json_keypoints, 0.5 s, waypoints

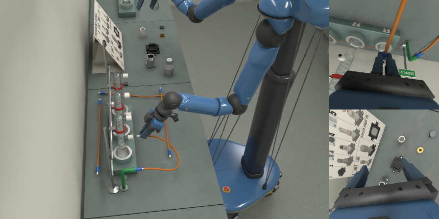R 492 -666 1083, 36 -10 -93, -80 -54 -25, 94. L 584 279 991, 54 0 -84, 0 100 0, 13. Base. Camera 643 1377 2213, -10 -71 -70, -99 12 1
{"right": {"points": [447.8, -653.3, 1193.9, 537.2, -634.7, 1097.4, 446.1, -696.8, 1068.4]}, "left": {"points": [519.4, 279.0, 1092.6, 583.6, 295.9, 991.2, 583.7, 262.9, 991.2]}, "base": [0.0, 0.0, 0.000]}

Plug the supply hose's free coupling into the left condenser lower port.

{"right": {"points": [447.4, -653.5, 1193.9, 536.8, -635.0, 1097.4, 445.7, -697.0, 1068.4]}, "left": {"points": [555.1, 281.4, 1101.7, 608.9, 291.9, 994.5, 609.0, 271.5, 994.5]}, "base": [-0.2, -0.1, 0.000]}
